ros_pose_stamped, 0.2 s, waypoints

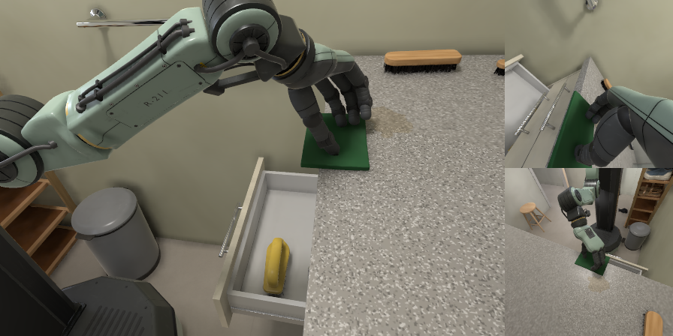R 704 229 934, 43 -5 -90, 24 97 6, 58, tips 20 18 149, 28 95 150, 5 95 150, -16 95 145. Camera 687 -217 1231, -22 73 -64, 97 22 -9
pose: {position: {x: 0.7035, y: 0.2289, z: 0.9336}, orientation: {x: 0.123, y: 0.967, z: 0.005, w: 0.222}}
gripper: {position: 0.0581}
thumb: {thumb_x: 0.0198, thumb_y: 0.0178, thumb_z: 0.1486}
index: {index_x: 0.0275, index_y: 0.0950, index_z: 0.1496}
middle: {middle_x: 0.0052, middle_y: 0.0950, middle_z: 0.1499}
ring: {ring_x: -0.0162, ring_y: 0.0954, ring_z: 0.1454}

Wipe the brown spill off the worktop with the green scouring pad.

pose: {position: {x: 0.7028, y: 0.2276, z: 0.9314}, orientation: {x: 0.124, y: 0.968, z: 0.002, w: 0.219}}
gripper: {position: 0.0628}
thumb: {thumb_x: 0.0218, thumb_y: 0.0128, thumb_z: 0.1486}
index: {index_x: 0.0280, index_y: 0.0951, index_z: 0.1495}
middle: {middle_x: 0.0052, middle_y: 0.0952, middle_z: 0.1499}
ring: {ring_x: -0.0161, ring_y: 0.0947, ring_z: 0.1454}
